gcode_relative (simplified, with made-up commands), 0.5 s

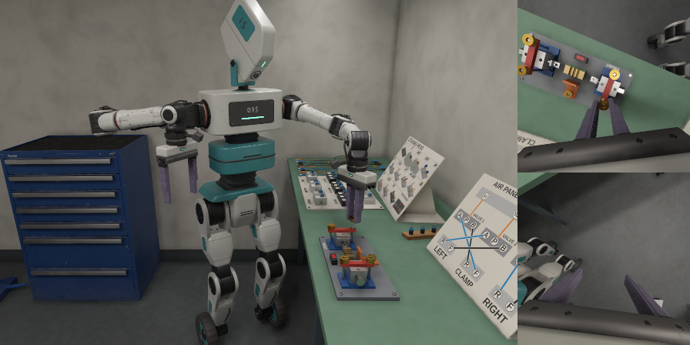R 345 -369 209, 0 0 -100, 44 -90 0, 100. L 609 129 115, 0 0 -100, -100 0 0, 23. Base. Camera 1406 -656 602, -84 45 -29, 48 88 -2

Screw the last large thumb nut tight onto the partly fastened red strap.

T2 G91 G1 X0.4 Y-0.8 Z-16.7 A-0.5 B-0.2 C0.5 S12.3
